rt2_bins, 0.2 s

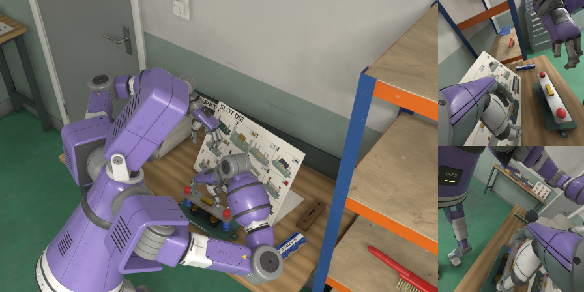R 324 -2 210, 0 -2 -100, -36 93 -1, 76, tips 15 1 125, 24 93 125, 6 92 125, -10 40 66. L 441 214 228, -21 -5 -98, -61 79 9, 50, tips 14 -14 124, 24 -79 125, 6 -79 125, -10 -40 66. Base. Camera -188 -937 1398, 38 64 -67, 85 -52 -1

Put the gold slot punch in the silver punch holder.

0 128 128 128 128 128 128 53 128 128 128 128 128 128 128 128 128 128 128 128 124 128 132 128 128 128 122 128 128 128 128 128 128 128 128 128 128 128 128 128 128 128
